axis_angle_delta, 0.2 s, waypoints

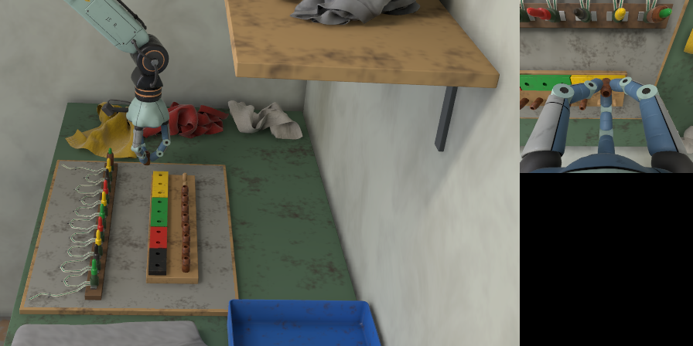R 540 141 906, 0 0 -100, 51 86 0, 10, tips 0 -14 146, 12 7 146, -11 6 146. Base. Camera 556 -1575 1861, 13 86 -50, 99 -10 8

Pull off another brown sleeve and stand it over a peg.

position: 4.4 -0.8 -0.9; rotation: -0.42 -0.57 0.70 0.7; gripper: 0.0; thumb: 0.0 1.9 -1.0; index: -2.2 -1.5 -1.6; middle: 2.2 -1.3 -1.6
base: 0.0 0.0 0.0
